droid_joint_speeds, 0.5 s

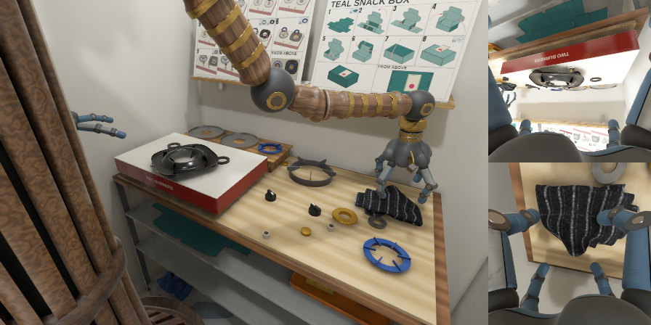R joints 50 33 32 59 -14 -79 -105, 373 -903 901, 8 -14 -99, 88 47 0, 132, tips 0 -76 179, 72 0 179, 0 76 179, -76 0 179. L joints -2 -48 2 139 32 -65 -97, 315 110 1010, 43 -47 -77, 15 88 -46, 195, tips 0 137 159, 138 0 162, 0 -138 161, -138 0 162. Torso joints 615. Base. Camera -374 -472 1362, 88 11 -47, 12 -99 -1

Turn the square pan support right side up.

[-0.27, -0.45, 0.04, 0.87, 0.30, -0.52, 0.00, 0.02, 0.000, -0.056, 0.000, 0.058, 0.000, 0.000, 0.000, 0.056, -0.001, -0.055, 0.000, 0.000, 0.00, 0.00, 0.00, 0.00, 0.00, 0.00, 0.00, 0.00, 0.000, 0.000, 0.000, 0.000, 0.000, 0.000, 0.000, 0.000, 0.000, 0.000, 0.000, 0.000, 0.000, 0.000, 0.000, 0.000]
